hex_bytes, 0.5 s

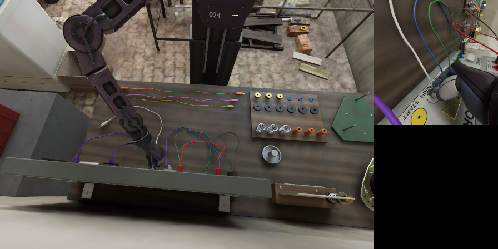R -144 672 91, -23 66 -72, 96 25 -7, 0, tips 15 30 105, 14 44 106, 5 37 55, -8 34 50, -18 33 45. Base. Camera 739, -2 93 36, 100 3 0

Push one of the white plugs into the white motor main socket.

8498147C6800800800FFF800800800800800800800800800800800800800800800800800800
